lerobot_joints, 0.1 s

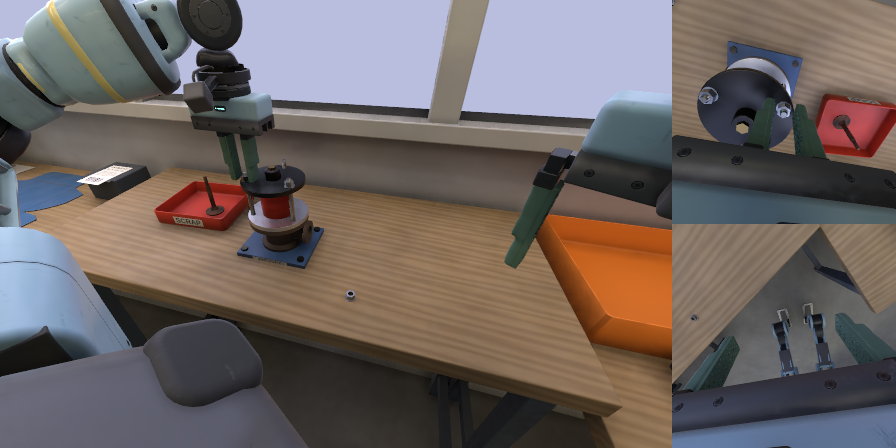R joints 153 9 -84 87 120 -101 82, 432 17 207, 0 0 -100, 0 -100 0, 110. L joints 30 106 26 108 113 -106 -125, 385 469 163, 0 1 -100, -49 87 1, 22. Torso joints 320. Camera 203 63 356, 57 58 -58, 71 -70 0
{"right_j1.pos": 152.8, "right_j2.pos": 9.1, "right_j3.pos": -84.3, "right_j4.pos": 87.0, "right_j5.pos": 119.6, "right_j6.pos": -101.0, "right_j7.pos": 82.2, "right_grip.pos": 100, "left_j1.pos": 30.2, "left_j2.pos": 105.9, "left_j3.pos": 26.0, "left_j4.pos": 108.2, "left_j5.pos": 112.9, "left_j6.pos": -106.2, "left_j7.pos": -125.1, "left_grip.pos": 20, "t1.pos": 319.8}

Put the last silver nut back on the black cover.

{"right_j1.pos": 152.8, "right_j2.pos": 9.2, "right_j3.pos": -84.3, "right_j4.pos": 87.0, "right_j5.pos": 119.6, "right_j6.pos": -101.0, "right_j7.pos": 82.3, "right_grip.pos": 100, "left_j1.pos": 31.1, "left_j2.pos": 107.0, "left_j3.pos": 24.9, "left_j4.pos": 107.7, "left_j5.pos": 113.8, "left_j6.pos": -105.8, "left_j7.pos": -125.3, "left_grip.pos": 20, "t1.pos": 319.7}
